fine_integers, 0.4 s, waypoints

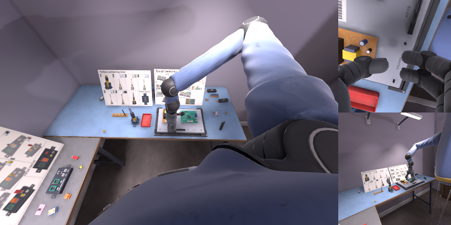R 494 -189 855, 10 0 -99, -97 23 -10, 18, tips 0 -21 158, 15 20 160, -15 19 160. Base. Head -22 54. Camera 124 -34 1572, 54 -22 -81, -37 -93 0
49402,-18894,85521,-18979,23956,-925,1778,0,-2078,15813,1517,1954,15992,-1517,1947,16011,0,0,0,-3843,9437

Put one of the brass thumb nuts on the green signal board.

51322,-4519,85532,-20282,20059,-1730,1707,0,-2149,15817,1517,1893,15977,-1517,2003,16001,3,3,2,-3836,9436
